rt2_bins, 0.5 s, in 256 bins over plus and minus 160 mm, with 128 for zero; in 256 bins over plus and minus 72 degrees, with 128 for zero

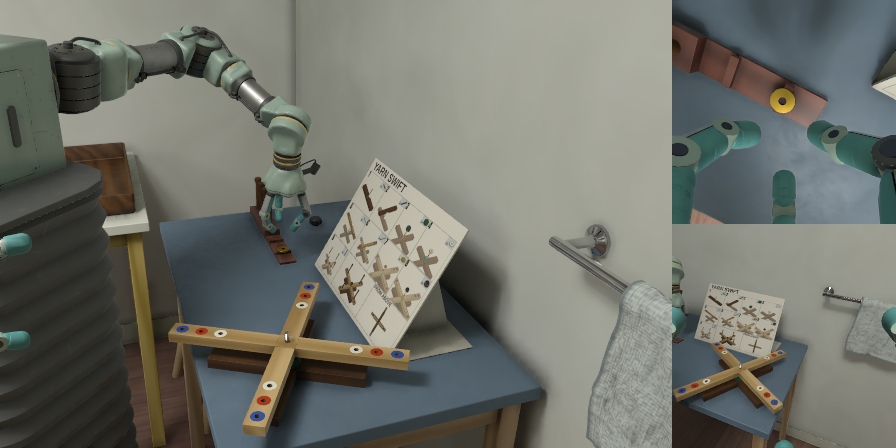R 390 -198 1169, 43 90 -7, 82 -42 -39, 142, tips 0 -82 147, 71 41 147, -71 41 147. L 240 579 874, -14 7 -99, 97 21 -12, 39, tips 0 28 147, 24 -14 147, -24 -14 147. Base. Camera 929 -554 1477, -40 82 -42, 89 45 2

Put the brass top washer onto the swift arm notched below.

0 128 128 128 128 128 128 0 128 128 128 128 128 128 128 128 128 123 137 106 124 119 132 184 128 128 128 128 128 128 128 128 128 128 128 128
